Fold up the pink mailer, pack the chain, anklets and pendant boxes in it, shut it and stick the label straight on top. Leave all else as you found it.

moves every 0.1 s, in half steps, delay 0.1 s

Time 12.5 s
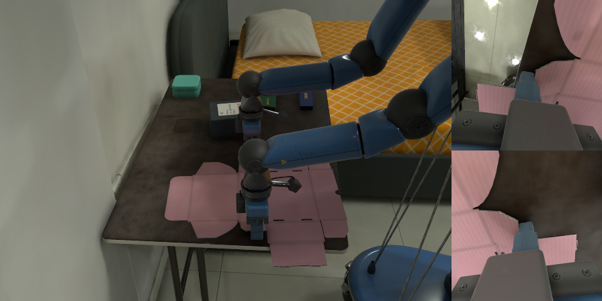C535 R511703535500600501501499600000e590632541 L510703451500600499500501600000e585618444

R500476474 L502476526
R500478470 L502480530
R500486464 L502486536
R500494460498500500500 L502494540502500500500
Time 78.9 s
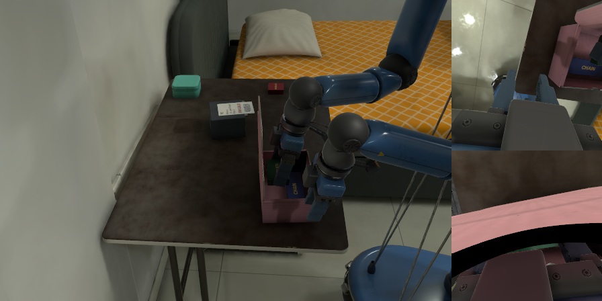C535 R525683484475597501502499600083e606636529 L540676442480596517502483598034e629639437

hold
hold
R496542498
R494582498
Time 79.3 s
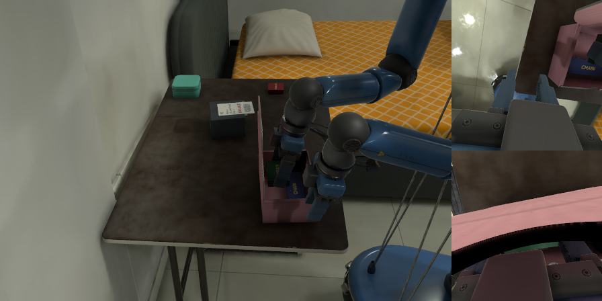C535 R525684484474597501502500600083e606636528 L540676442480596517502483598034e629639437

R496582498
R496564500
R498550500
R498538500498500502510
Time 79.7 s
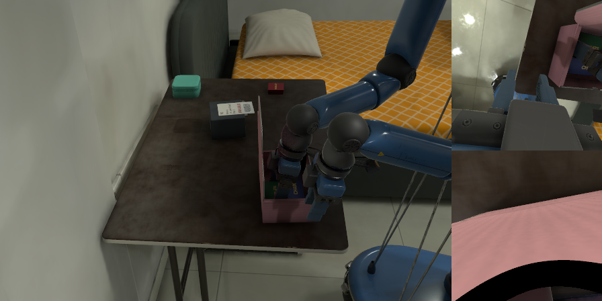C535 R524701484475597501502499600083e605636528 L540676442480596517502483598034e629639437

R500520500498498502508
R500506500500500500500
R500500500
hold
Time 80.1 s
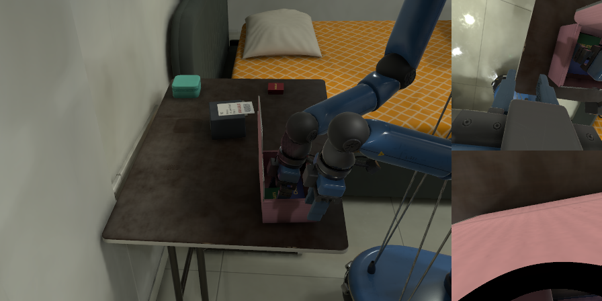C535 R524705484474597501502500600093e604636528 L540676442480596517502483598034e629639437

hold
hold
hold
R504454500
R506412502
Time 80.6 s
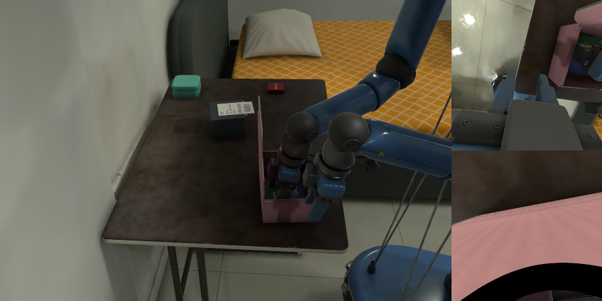C535 R524704484474597501502500600091e604636528 L540676442480596517502483598034e629639437

R508400516
R510412538
R510442574
R512476608
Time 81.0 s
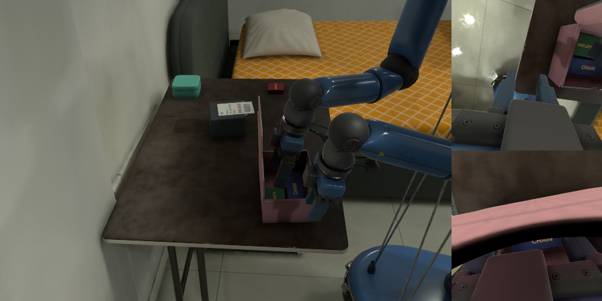C535 R526683489474596500502500600091e607637530 L540676442480596518502483598034e629639437

R510492622500502500500
R510496624
R512498624502502500500
R512498622
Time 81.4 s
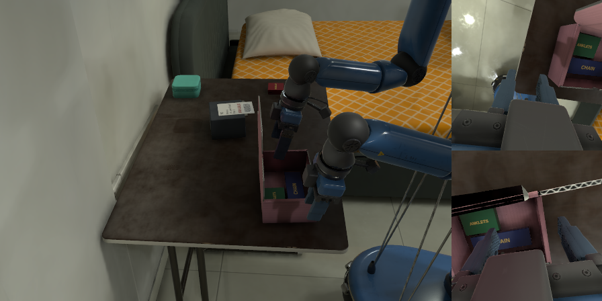C535 R528681516474597500503501600091e617640540 L540676442480596517502483598034e629639437

R510498622502502500500
R510498624
R510498624502504500500
R510498624
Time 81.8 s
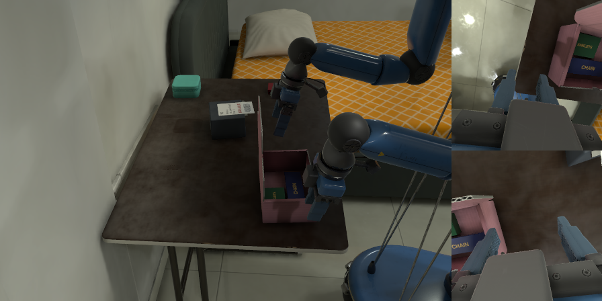C535 R530681543474597500504501600091e623640544 L540676442480596518502483598034e629639437

R510500624
R510502624502502500489
R508504622
R508508624502502498500
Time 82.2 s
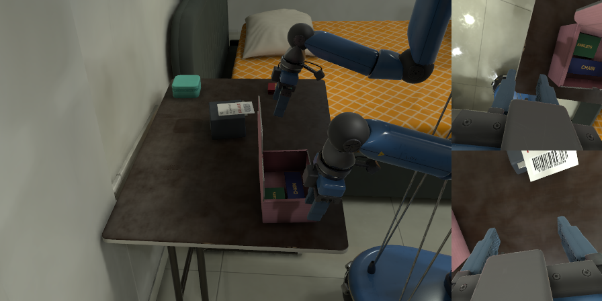C535 R533681570474597501506500600091e623640546 L540676442480596518502483598034e629639437

R510510624
R510508624500502500500
R510508624502504500500
R510508622
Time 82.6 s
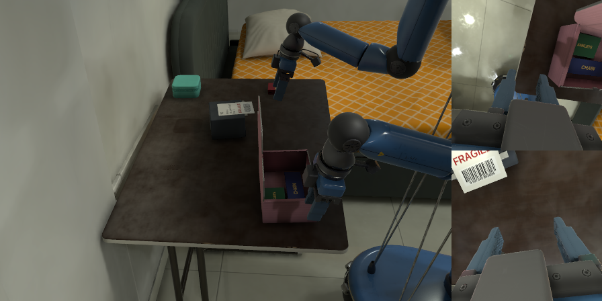C535 R535683597474597501507501600080e617639552 L540676442480596518502483598034e629639437

R510508622502502500500
R508508624
R508508620500502500500
R510508614
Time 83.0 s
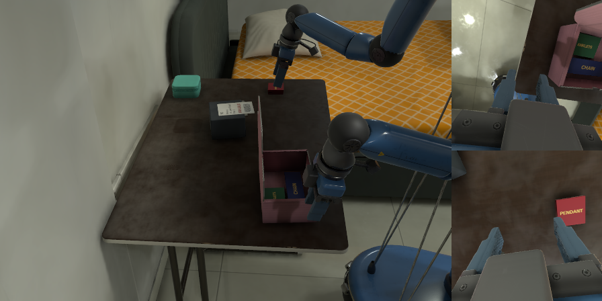C535 R537685624474597502508500600080e609636564 L540676442480596518502483598034e629639437

R508506592502502500500
R504502564
R502500532
hold
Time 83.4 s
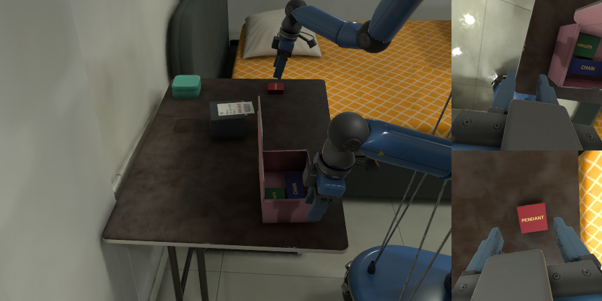C535 R538686642474597502509500600080e603630577 L540676442480596517502483598034e629639437

hold
R500498500
hold
hold
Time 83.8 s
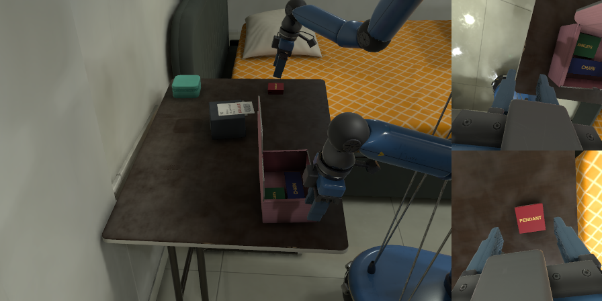C535 R539686642474597503509500600080e603630578 L540676442480596517502483598034e629639437

R498538506500502500500
R498570510
R498568506
R498552504500502500496
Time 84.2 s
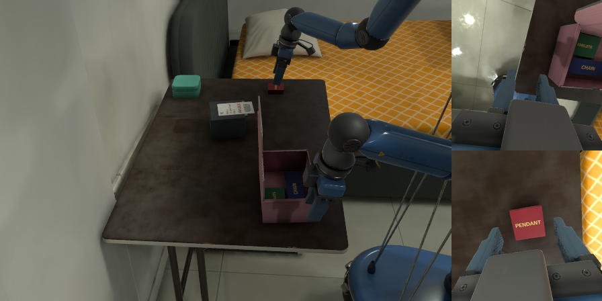C535 R538696644474597503510500600080e602629579 L540676442480596517502483598034e629639437

R500542502
R502534500
R502518500
R500506500
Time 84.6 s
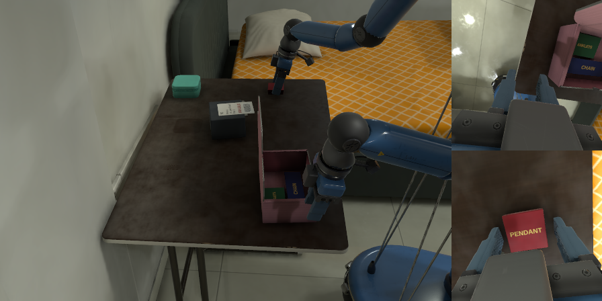C535 R538705644474597503511500599077e601628581 L540676442480596517502483598034e629639437

R500500500500500500496
hold
R500498498500500500496
hold
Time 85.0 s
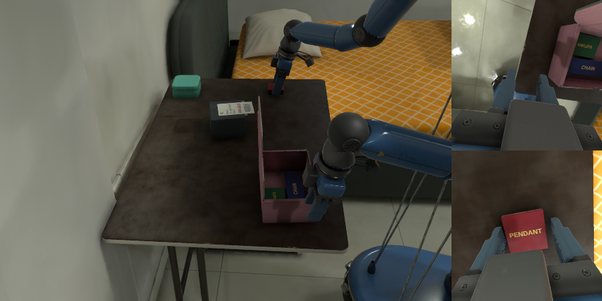C535 R538705644474597503511500599068e600628581 L540676442480596517502483598034e629639437

R502500500500500500496
hold
R500500500500500500496
hold
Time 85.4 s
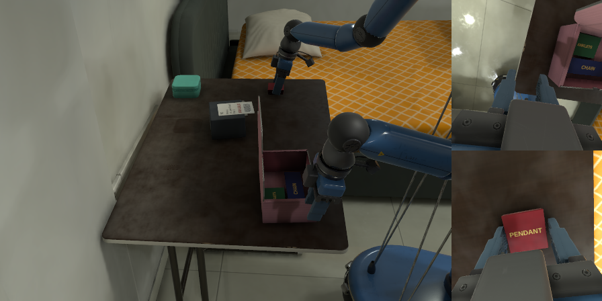C535 R538705644474597503511500599060e601628581 L540676442480596517502483598034e629639437

R500500500500500500496
hold
R500498500500500500496
hold
R500490500
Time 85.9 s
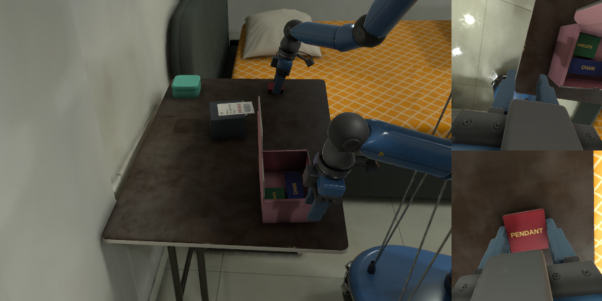C535 R538705644474597503511500599057e601628581 L540676442480596517502483598034e629639437

R500446498
R500402492
R498392464500498500500
R494410432
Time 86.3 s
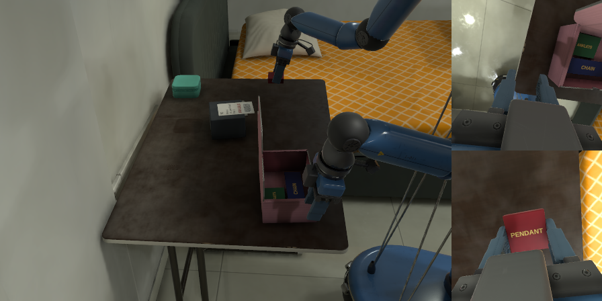C535 R538691643474597503511500599056e602629579 L540676442480596517502483598034e629639437

R490446402
R490480382500498500500
R490496376498496500500
R488498376
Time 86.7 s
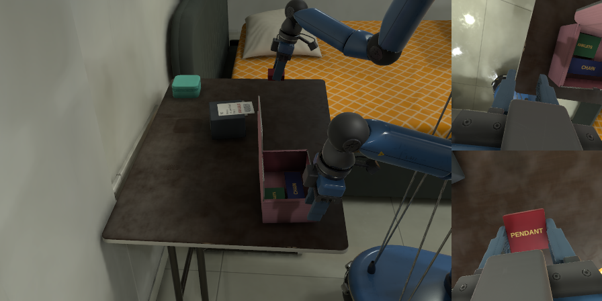C535 R536681620474597503509499600056e608635566 L540676442480596517502483598034e629639437

R490498374498498500500
R490498374500496500500
R490498374
R488498374
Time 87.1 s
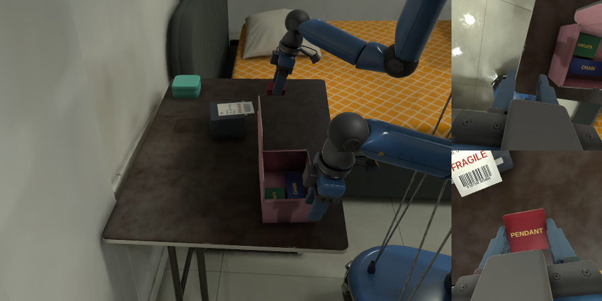C535 R534681593475597503507499600056e615639553 L540676442480596517502483598034e629639437

R488500376498498500500
R490502376498496500500
R490502376
R488502376
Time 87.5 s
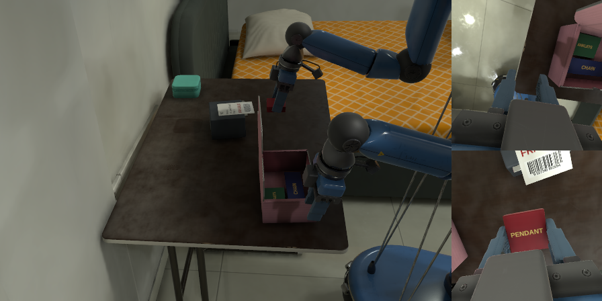C535 R531681565475597502506499600056e622640546 L540676442480596517502483598034e629639437

R488504374498496500500
R490504374
R490504374
R488504376498498502500
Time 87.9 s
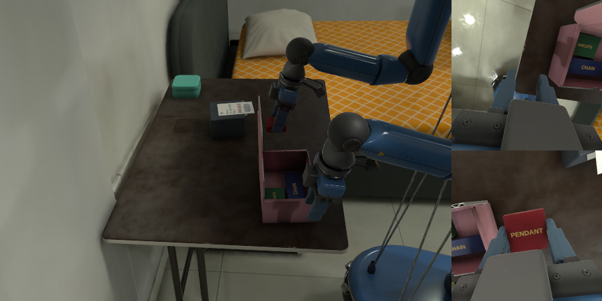C535 R529682538475597502504499600056e622640544 L540676442480596517502483598034e629639437

R488504378498496500500
R490502384
R492502406
R494502432
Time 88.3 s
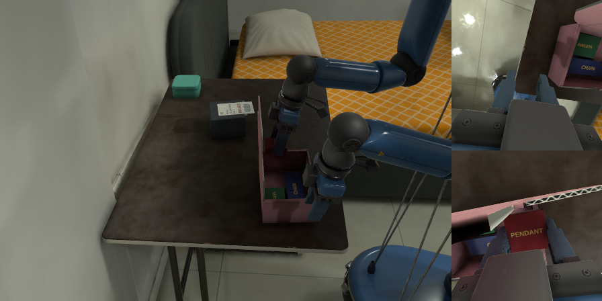C535 R527682512475597501502499600056e616640540 L540676442480596517502483598034e629639437

R496500464500498502500
hold
hold
hold
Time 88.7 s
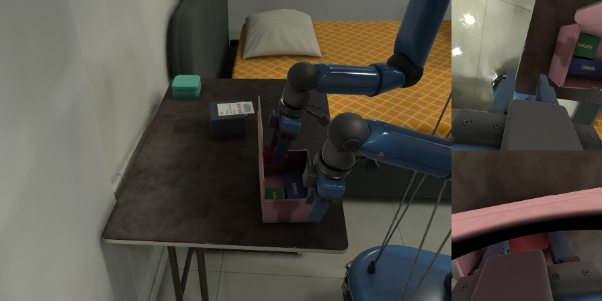C535 R526683506474597501502499600056e613639537 L540676442480596517502483598034e629639437

R496542500
R494582500
R496582502
R496564502498502500500
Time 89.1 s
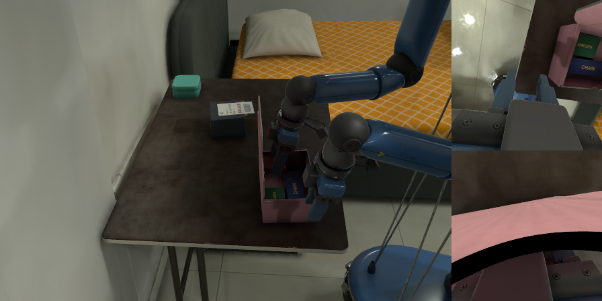C535 R525694506474597501502499600056e613639537 L540676442480596517502483598034e629639437

R498550502
R498540502500500500510
R500522500500500500508
hold
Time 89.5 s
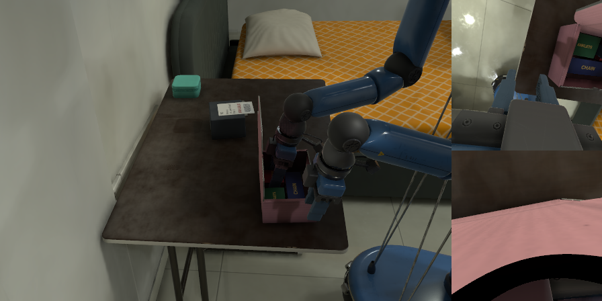C535 R524705506474597501502500600057e612639537 L540676442480596517502483598034e629639437

R500500500
hold
hold
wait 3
R500494500 L500494500
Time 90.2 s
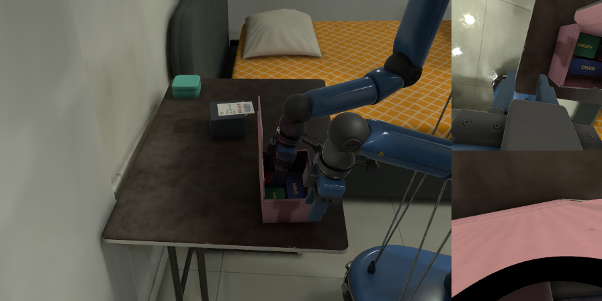C535 R524705506474597500503500600064e612639537 L540676442480596517502483598034e629639437

R500482500e500482500 L500482500e500482500
R500466500e500464500 L500466500e500464500
R500454500e500456500 L500454500e498456500
R502452500e502458500 L500452500e498458500
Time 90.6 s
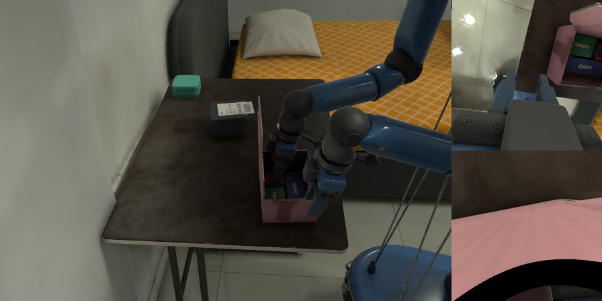C535 R524700506474597500503500600064e612635537 L540671442480596517502483598034e629635437

R502456500e502458500 L500454500e498458500
R500468500e500458500 L500466500e502460500
R500484500e498472500 L500484500e504474500
hold
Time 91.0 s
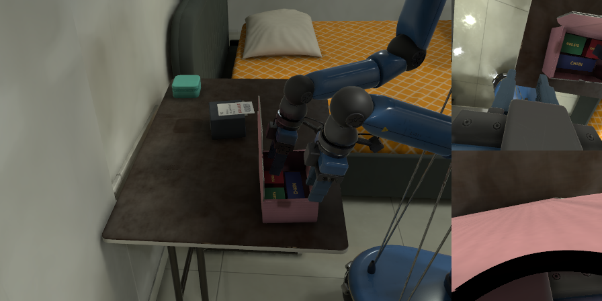C535 R524691506474597500502500600064e612626537 L540662442479596517502483598034e629626437

hold
hold
hold
R518458514 L488496504502524506500
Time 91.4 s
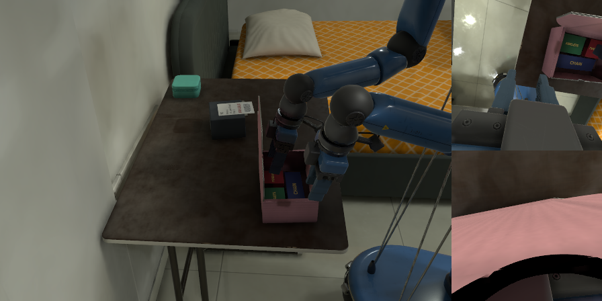C535 R524691506474597501503500600064e612624537 L540662442480596517502483598034e629625437

R536422532500500500496 L476492508504548512500
R554430558 L474490508506554516500
R568450582 L476492508506556516500
R570458590494506492500 L474492508506556516500
